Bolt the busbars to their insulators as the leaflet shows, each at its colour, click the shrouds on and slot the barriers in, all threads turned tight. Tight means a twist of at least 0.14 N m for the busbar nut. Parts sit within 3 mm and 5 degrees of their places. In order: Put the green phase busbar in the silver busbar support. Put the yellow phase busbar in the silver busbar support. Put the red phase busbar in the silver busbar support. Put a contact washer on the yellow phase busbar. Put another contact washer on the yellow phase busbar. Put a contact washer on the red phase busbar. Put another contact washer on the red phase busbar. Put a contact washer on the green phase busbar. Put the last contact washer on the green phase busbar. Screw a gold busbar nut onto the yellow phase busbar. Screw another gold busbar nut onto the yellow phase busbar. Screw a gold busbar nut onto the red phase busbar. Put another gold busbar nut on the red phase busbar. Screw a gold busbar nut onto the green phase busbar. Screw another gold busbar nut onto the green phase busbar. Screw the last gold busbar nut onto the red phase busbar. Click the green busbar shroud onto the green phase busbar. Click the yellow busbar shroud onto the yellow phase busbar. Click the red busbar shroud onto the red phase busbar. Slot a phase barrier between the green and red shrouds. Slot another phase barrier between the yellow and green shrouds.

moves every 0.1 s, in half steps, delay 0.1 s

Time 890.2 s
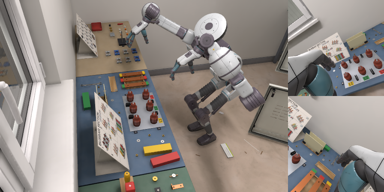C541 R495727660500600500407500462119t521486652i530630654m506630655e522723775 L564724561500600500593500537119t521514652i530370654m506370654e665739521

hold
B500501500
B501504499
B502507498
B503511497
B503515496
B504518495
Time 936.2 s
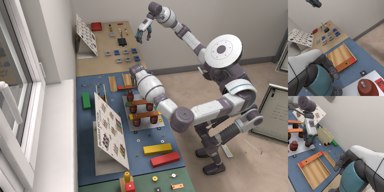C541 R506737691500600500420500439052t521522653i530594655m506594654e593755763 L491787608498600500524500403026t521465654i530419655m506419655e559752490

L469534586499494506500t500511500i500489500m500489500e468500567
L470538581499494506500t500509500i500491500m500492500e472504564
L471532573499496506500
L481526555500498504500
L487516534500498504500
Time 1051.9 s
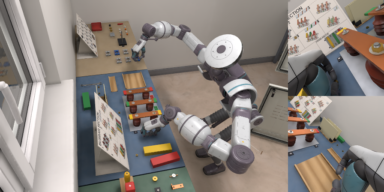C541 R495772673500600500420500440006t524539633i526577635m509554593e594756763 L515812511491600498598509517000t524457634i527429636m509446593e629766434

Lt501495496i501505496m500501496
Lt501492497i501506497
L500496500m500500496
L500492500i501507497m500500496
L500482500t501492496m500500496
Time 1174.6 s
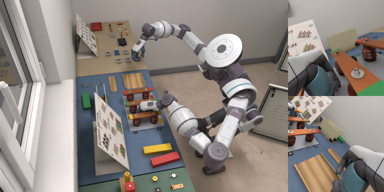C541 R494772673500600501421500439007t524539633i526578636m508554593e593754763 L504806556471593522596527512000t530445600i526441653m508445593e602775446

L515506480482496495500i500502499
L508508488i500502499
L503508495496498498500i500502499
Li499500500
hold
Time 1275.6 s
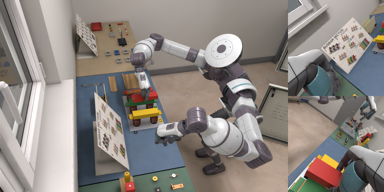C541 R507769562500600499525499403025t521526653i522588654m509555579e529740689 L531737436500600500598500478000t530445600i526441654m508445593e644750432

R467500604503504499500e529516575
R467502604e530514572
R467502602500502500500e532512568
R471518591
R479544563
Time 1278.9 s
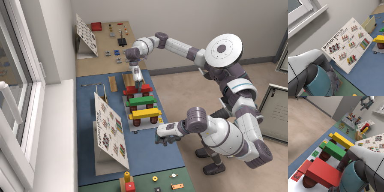C541 R496784597498600499521500402025t522527653i522588654m509555579e541753719 L531737435500600500598500478000t530445600i526441654m508445593e644750432

R500508500
hold
hold
R502506501t503533490i505468490
R500514500t504537488i506464488
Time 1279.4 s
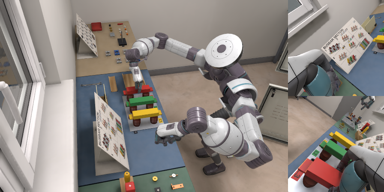C541 R496785597498600499521500402025t521527653i522588654m509555579e541753719 L531737435500600500598500478000t530445600i526441654m508445593e644750432

R500518500t504538488i506463488
R500524500t505538488
R500530500
R500532500
R500534500
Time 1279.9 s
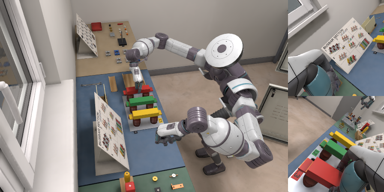C541 R496786597498600499520499402024t520528653i522589654m509555579e541754719 L531737436500600500598500478000t530445600i526441654m508445593e645750432

hold
hold
R500524500
R500514500
R500504500t505537488i507462487e499494497
R500496500
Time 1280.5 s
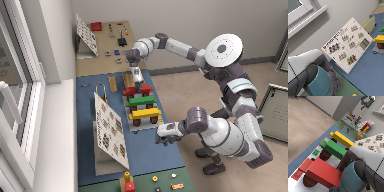C541 R496786597498600499520500402024t520528653i522589654m509555579e541754719 L531737435500600500598500478000t530445600i526441654m508445593e645750431

R503494499
R504496500
hold
hold
R502498501500500500500
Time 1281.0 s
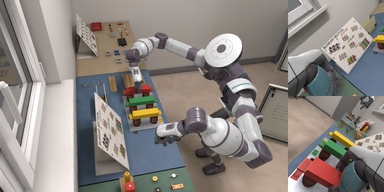C541 R495785597498600499520500402024t523528653i526589655m509555579e541753719 L531737435500600500598500478000t530445600i526441654m508445593e645750431

hold
hold
hold
R500500500500500500500
hold
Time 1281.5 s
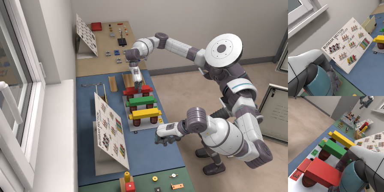C541 R495785597498600499519499402024t523528653i527589655m509555579e541753719 L531737435500600500598500478000t530445600i526441654m508445593e645750431

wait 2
Rt503535489
Rt501517496i500482496
Rt499500500i500500501
Rt500499500i500501500
hold
Rt500500499i500500499
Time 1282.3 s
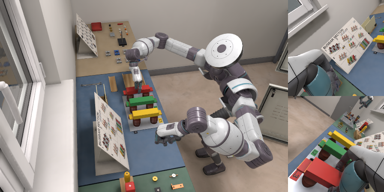C541 R495785597498600499518499402027t523526653i526591656m509555579e541754719 L531737435500600500598500478000t530445600i526441654m508445593e645750431

Rt500499500i500501500
Rt500495500i500504500m500500501
Rt499490500i497509500m500499507
Rt499493500i496507499m500498509
Rt499497500i496502499m500499509
R502494501500498500500i498499500m500500507
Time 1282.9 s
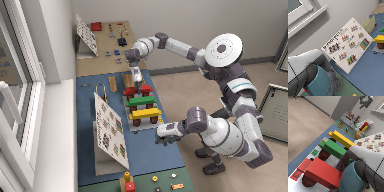C541 R495785597498600499519499402039t522517653i524599655m509554585e541754719 L531737435500600500598500478000t530445600i526441654m508445593e645750431

R504484500500496500500
R504476500m500501503
R503470499
R500468500500506500500
R500468500500514500500
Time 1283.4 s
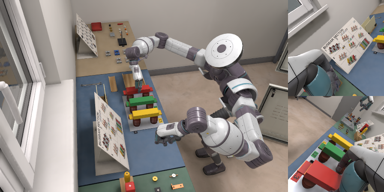C541 R496781597498600499521499402039t521517653i522598655m509554593e541752718 L531737435500600500598500478000t530445600i526441654m508445593e645750431

R494468499500522500500e508474506
R482466495497530501500e507470504
R473468491497536501500
R463480488497536501500
R458486485497536501500
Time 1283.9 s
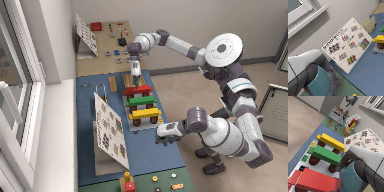C541 R493772596498600499497499400039t521517653i522598655m509555593e542746719 L531737436500600500598500478000t530445600i526441654m508445593e645750431

R457494487499536502500
R457496487499536502500e501476494
R457498487498536504500
R458498485498536504500
R458502485497536501500
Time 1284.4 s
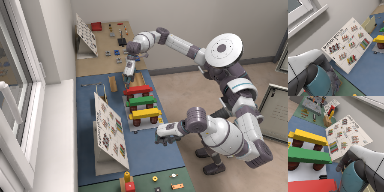C541 R481769593497600498464497407039t521517653i522598655m509555593e541741717 L531737435500600500598500478000t530445600i526441654m508445593e645750431

R455502486497536501500
R455500486498536504500
R458500485498536504500e492476476
R458500485499536502500
R457500487499536502500
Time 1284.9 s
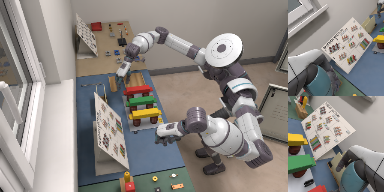C541 R469770589496600497435495424039t521517653i522598655m509555593e539736711 L531737436500600500598500478000t530445600i526441654m508445593e645750432

R455500486499536502500
R456502484499536502500
R456502484499536502500e487478460
R458502485501536503500
R457500487500538504500
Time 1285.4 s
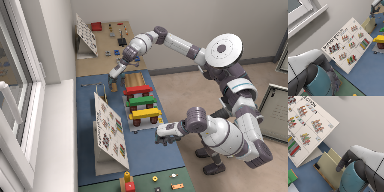C541 R457770585495600498413495451039t521517653i522598655m509555593e536732701 L531737436500600500598500478000t530445600i526441654m508445593e645750431

R458502485499538502500
R456502484499536502500
R455502486499536502500e487482446
R457502487499534502500
R466498487501528503500
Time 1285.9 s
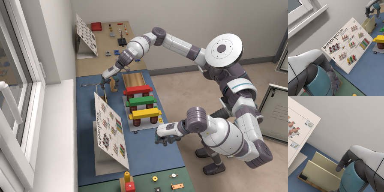C541 R445770581494600498402494483039t521517653i522598655m509555593e532728688 L531737435500600500598500478000t530445600i526441654m508445593e645750431

R474502489501520503500
R483502494502512501500
R489502499500506500500
hold
hold
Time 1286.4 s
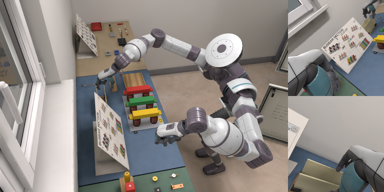C541 R439770579493600499400493500039t521517653i522598655m509555593e529727679 L531737435500600500598500478000t530445600i526441654m508445593e645750431

hold
hold
Rt500502501i500498500
Rt500506501i500495500
Rt500509500i500492500
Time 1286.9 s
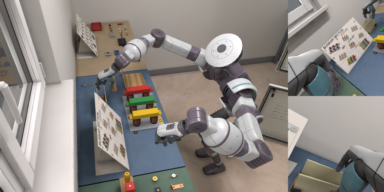C541 R439770579493600499400493500037t521518653i522597655m509555593e529727679 L531737435500600500598500478000t530445600i526441654m508445593e645750431

Rt500510500i501490500
Rt500511500i501489500
Rt500510500i501495500
Rt500503500i500495500
Rt500503500i500496500
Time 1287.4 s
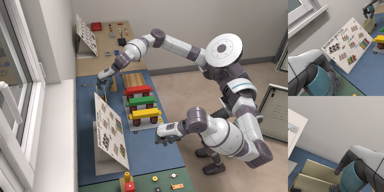C541 R439770579493600499400493500015t522534653i523584655m509555593e529727679 L531737435500600500598500478000t530445600i526441654m508445593e645750431

Rt500504499i500494499m500500499
Rt501514496i502486496m500500496
R501502498t500501500i500499500m499500500
R499514497i499504501m500500502
R500526496t499494502i499507502m500500502
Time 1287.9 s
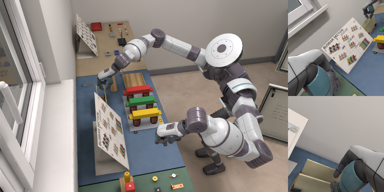C541 R439770579493600499400493500005t522540652i524576654m508555591e529727679 L531737435500600500598500478000t530445600i526441654m508445593e645750431

R500540496m500500501e497510501
R499542497
R500532500
R500520500
R500510500
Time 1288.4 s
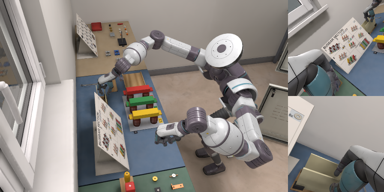C541 R439779578493600499400493500011t521536653i523580655m508555593e528730679 L531737435500600500598500478000t530445600i526441654m508445593e645750431

hold
R500502500
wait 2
Rt500502500
Rt500505500i500496500
Rt500506500i500495500
Rt500506500i500495500
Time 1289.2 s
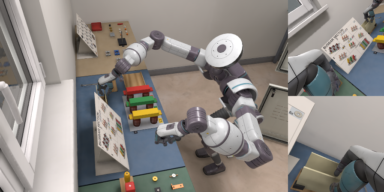C541 R439780578493600499400493500009t521538654i523579655m508555593e528731680 L531737435500600500598500478000t530445600i526441654m508445593e645750431

Rt500505500i501495500
Rt500505500i501495500
Rt500505500i501495500
Rt500505500i500495500
Rt500505500i500495500
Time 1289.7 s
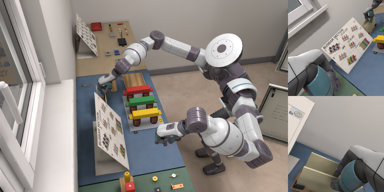C541 R439780578493600499400493500000t522546654i525571655m508555593e528731680 L531737435500600500598500478000t530445600i526441654m508445593e645750431

R500498500t500502499i500498499
R500494500t501512495i502488495m500500498
R500482500t502523490i504478490m500499496
R500464500t503529487i505473487
R503460499t504528488m500500496
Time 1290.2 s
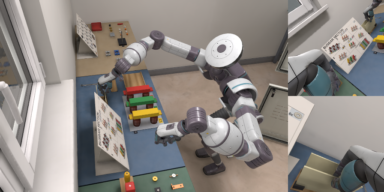C541 R438779578493600499400493500000t521550653i525568654m508554591e528730679 L531737435500600500598500478000t530445600i526441654m508445593e645750431

R503464499m500500496
R506468501502494501500m500500496e507482504
R515466501502486501500m500500496e511480517
R526458502500476500500
R534448504499466502500m500500496
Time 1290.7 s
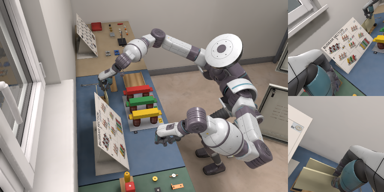C541 R440770578493600499400493495000t521550653i526567654m508554585e530726680 L531737435500600500598500478000t530445600i526441654m508445593e645750431

R537448506501462503500
R537448503502462501500m500501497
R538450501500462500500e516490535
R539452502500462500500e516492535
R543452504500462500500m500501499
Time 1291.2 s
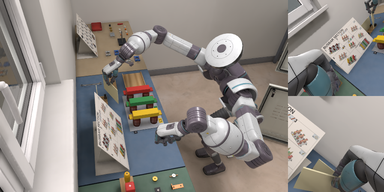C541 R450756579491600498408491462000t521550653i526567654m508555580e534724691 L531737435500600500598500478000t530445600i526441654m508445593e645750432

R549458505500462500500
R555468503500462500500
R557476502501462498500
R561486504501462498500e509510530
R563494503500462500500
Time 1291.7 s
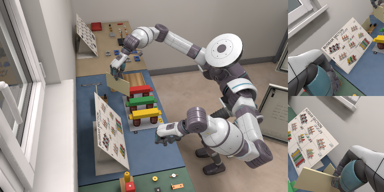C541 R464746579491600496427491432000t521550653i526567654m508556579e537726699 L531737436500600500598500478000t530445600i526441654m508445593e645750431

R563500503500462500500
R563506505501462498500
R561510504501462498500
R562514503501460498500e503522520
R561518504501460498500
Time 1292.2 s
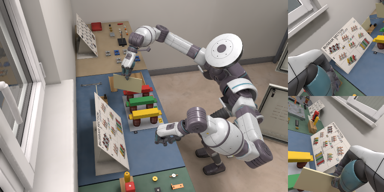C541 R481746580492599493456490411000t521550653i526567654m508556579e538731707 L531737435500600500598500478000t530445600i526441654m508445593e645750432

R561520504501462498500t505527488i504474488
R555532503503462499500
R546542503503462499500
R536562500501470498500e495542509
R524582501501480498500e501542516
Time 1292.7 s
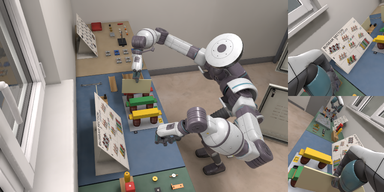C541 R496753581493599492490491401000t521550653i525568654m508556579e538739711 L531737435500600500598500478000t530445600i526441654m508445593e645750431

R515580501501490498500e502534514
R506554501
R503530499
R502512501
R502504501
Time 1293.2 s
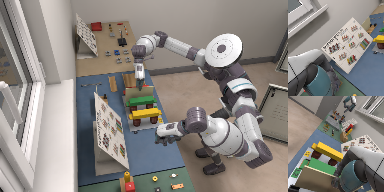C541 R499770582494599492499492400000t521550653i525568654m508556579e538747714 L531737436500600500598500478000t530445600i526441654m508445593e645750432

hold
hold
hold
R503504499499500502500
R503508499
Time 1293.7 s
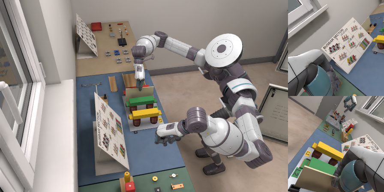C541 R499770582495600492499492400000t521550653i525568654m508556579e539748714 L531737435500600500598500478000t530445600i526441654m508445593e645750431

R502510501499500502500
R499508502
R500508500
R500508500
R502508501
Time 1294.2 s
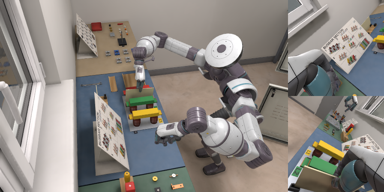C541 R500773582493599491500491400000t521550653i525568654m508556579e539749715 L531737435500600500598500478000t530445600i526441654m508445593e645750431

R502506501
R504504502
R508502502
R510500503
R510500503
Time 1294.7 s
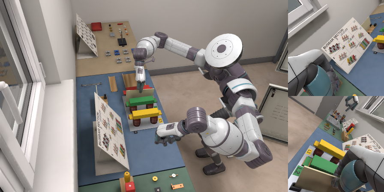C541 R501775582493599491500491400000t521550653i525568654m508556579e539750716 L531737435500600500598500478000t530445600i526441654m508445593e645750431

R508502502
R509502500
R504504500
R502506501
R500508500e503496504
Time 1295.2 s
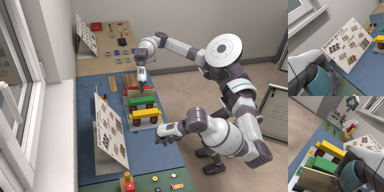C541 R503776582493599491499491400000t521550653i525568654m508556579e540751717 L531737435500600500598500478000t530445600i526441654m508445593e645750431

R498508499501500498500
R495504497502500496500
R492506498503500495500
R490506497501500494500
R490506497501500494500
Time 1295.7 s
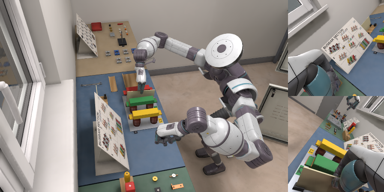C541 R502778582495600492499492400000t521550653i525568654m508556579e539750716 L531737435500600500598500478000t530445600i526441654m508445593e645750431

R491506500500500496500
R494506499
R498508499501500498500
R500508500
R500508500t506527489
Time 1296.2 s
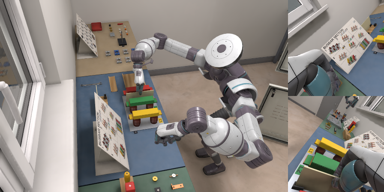C541 R500780582499600493499493400000t521550653i525568654m508556579e538752714 L531737436500600500598500478000t530445600i526441654m508445593e645750432

hold
hold
hold
R500500500
hold
hold
R500500500
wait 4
Rt505522491i504479491
Rt502508497i501492497
Rt500499500i499500500
Ri499500500
Ri500501500
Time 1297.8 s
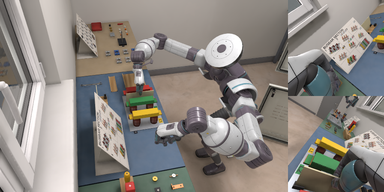C541 R500780582499600493499493400000t521549653i525569655m508556579e538752714 L531737435500600500598500478000t530445600i526441654m508445593e645750431

Rt501500500
Rt501498500i500502500
Rt500492500i499507500m500500502
Rt500487499i498512499m500498508
Rt500490500i499509500m500499505
Ri499504500m500497506
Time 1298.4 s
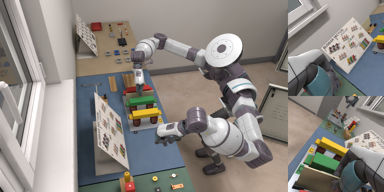C541 R500780582499600493499493400004t521541653i524577654m509555582e538752714 L531737435500600500598500478000t530445600i526441654m508445593e645750431

Rm500498505
hold
R500496500m500500503
R500490500m500501502
R500480500m500501502
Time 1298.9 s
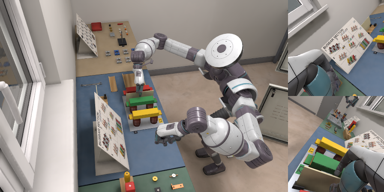C541 R500780582499600493499493400011t521535653i523581655m509552590e538752714 L531737435500600500598500478000t530445600i526441654m508445593e645750431

R498472499500502500500m500501502
R489468499500508500500m500501502
R477468497500518500500
R462468496500528500500e501470494
R450468497500534500500e500468491
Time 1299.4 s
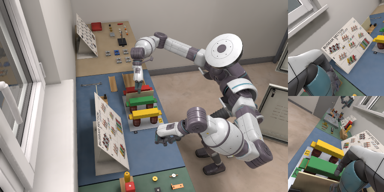C541 R497773581499600493492493401012t521535653i523581655m509554593e538749713 L531737435500600500598500478000t530445600i526441654m508445593e645750431

R444472496499536502500e498468490
R439482496499538502500e499472488
R436488494499538502500e497476485
R436494494499538502500e493478478
R436496494499538502500e493480478
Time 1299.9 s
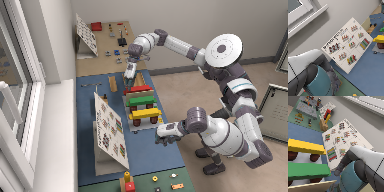C541 R482767580497600493460493409012t521535653i523581655m509554593e537741709 L531737435500600500598500478000t530445600i526441654m508445593e644750431

R437498495499538502500e492480476
R436502494499538502500e491480473
R436502494499538502500
R435500496501538503500
R435502496501538503500
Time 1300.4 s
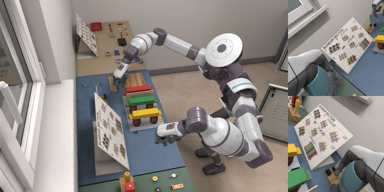C541 R465766578496600494431493428012t521535653i523581655m509554593e535736702 L531737435500600500598500478000t530445600i526441654m508445593e645750431

R436502494500538500500e488482458
R436502494500538500500e488478453
R436500494501538503500e487482451
R436502494501538503500e487482446
R436506494501538503500
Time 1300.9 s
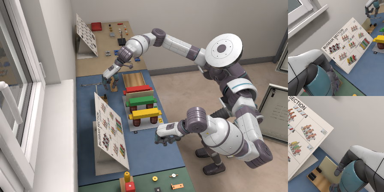C541 R447766577494600496410493457012t521535653i523581655m509554593e531731690 L531737435500600500598500478000t530445600i526441654m508445593e645750431

R436506494501538503500
R436512494502538501500
R440514494502536501500
R453514496501528503500e491500448
R465514498501518503500e493498461
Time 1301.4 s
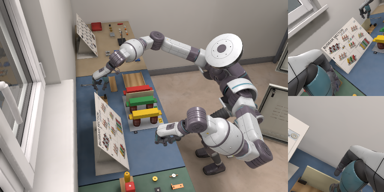C541 R430768575494600498401494490012t521535653i523581655m509554593e527730673 L531737435500600500598500478000t530445600i526441654m508445593e645750431

R480510499501510503500
R491504500501506503500
hold
R500502500500500500500
hold
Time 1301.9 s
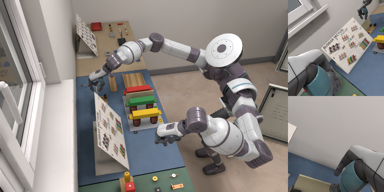C541 R425770575492600499400492500012t521535653i523581655m509554593e526729667 L531737435500600500598500478000t530445600i526441654m508445593e645750432

hold
R501512498
R501526498
R501538498
R500542500
R500536500
